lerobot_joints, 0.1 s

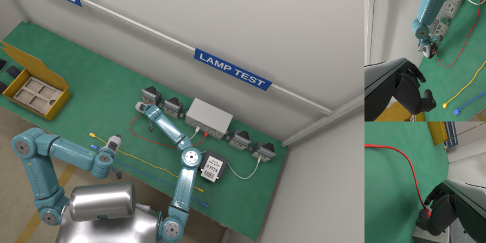R joints 111 13 -91 66 80 -46 -24, 740 5 32, 41 -13 -90, 30 95 0, 5, tips 18 33 107, 18 62 108, 6 44 73. L joints 151 22 -85 125 92 -105 75, 449 93 221, 12 42 -90, -96 27 0, 12, tips 17 -28 106, 18 -66 108, 6 -44 74. Torso joints 86. Base. Camera 213 -205 1289, 36 0 -93, 15 -99 6
{"right_j1.pos": 111.4, "right_j2.pos": 12.5, "right_j3.pos": -91.4, "right_j4.pos": 65.6, "right_j5.pos": 80.3, "right_j6.pos": -45.7, "right_j7.pos": -23.6, "right_grip.pos": 5, "right_thumb_x.pos": 17.7, "right_thumb_y.pos": 32.6, "right_thumb_z.pos": 106.6, "right_index_x.pos": 18.1, "right_index_y.pos": 62.1, "right_index_z.pos": 107.6, "right_middle_x.pos": 6.2, "right_middle_y.pos": 43.6, "right_middle_z.pos": 73.3, "left_j1.pos": 151.1, "left_j2.pos": 22.4, "left_j3.pos": -84.6, "left_j4.pos": 125.3, "left_j5.pos": 92.0, "left_j6.pos": -104.9, "left_j7.pos": 74.8, "left_grip.pos": 12, "left_thumb_x.pos": 17.5, "left_thumb_y.pos": -28.1, "left_thumb_z.pos": 106.2, "left_index_x.pos": 17.6, "left_index_y.pos": -65.9, "left_index_z.pos": 107.8, "left_middle_x.pos": 5.8, "left_middle_y.pos": -43.7, "left_middle_z.pos": 73.8, "t1.pos": 86.1, "forward.pos": 0.0, "left.pos": 0.0, "turn_left.pos": 0.0}

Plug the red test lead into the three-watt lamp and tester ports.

{"right_j1.pos": 111.4, "right_j2.pos": 12.6, "right_j3.pos": -91.4, "right_j4.pos": 65.7, "right_j5.pos": 80.4, "right_j6.pos": -45.8, "right_j7.pos": -23.7, "right_grip.pos": 0, "right_thumb_x.pos": 17.7, "right_thumb_y.pos": 37.6, "right_thumb_z.pos": 106.6, "right_index_x.pos": 18.1, "right_index_y.pos": 57.1, "right_index_z.pos": 107.6, "right_middle_x.pos": 6.2, "right_middle_y.pos": 43.9, "right_middle_z.pos": 74.1, "left_j1.pos": 151.1, "left_j2.pos": 22.4, "left_j3.pos": -84.6, "left_j4.pos": 125.3, "left_j5.pos": 92.0, "left_j6.pos": -104.9, "left_j7.pos": 74.8, "left_grip.pos": 13, "left_thumb_x.pos": 17.5, "left_thumb_y.pos": -27.8, "left_thumb_z.pos": 106.6, "left_index_x.pos": 17.1, "left_index_y.pos": -65.4, "left_index_z.pos": 107.2, "left_middle_x.pos": 5.8, "left_middle_y.pos": -43.9, "left_middle_z.pos": 74.1, "t1.pos": 86.1, "forward.pos": -0.1, "left.pos": 0.0, "turn_left.pos": 0.0}
